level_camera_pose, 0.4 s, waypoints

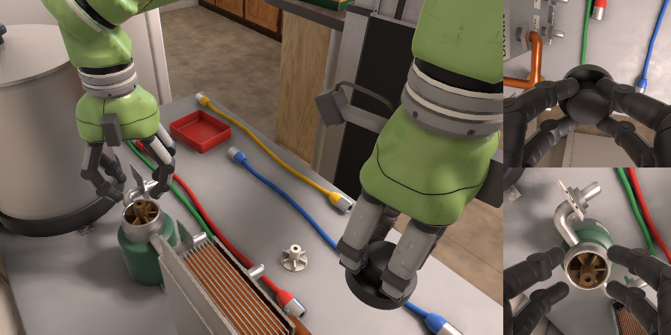R -157 348 376, 0 100 0, 99 0 12, 35, tips 18 -26 147, 18 25 147, -18 25 147, -18 -25 147. L 123 265 193, 0 100 0, 68 0 74, 14, tips 19 15 145, 18 -15 145, -18 -15 146, -18 16 146. Base. Camera 1275, 1 65 76, 100 -1 0
R461587344500600500599500512035t500500500i500500500m500500500r500500500 L531566298500600500568500574014t500500500i500500500m500500500r500500500 B500500500

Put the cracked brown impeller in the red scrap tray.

R461592345500600500599500512019t500509500i500491500m500491500r500509500 L531566298500600500568500574000t499493497i500511496m500511495r500487495
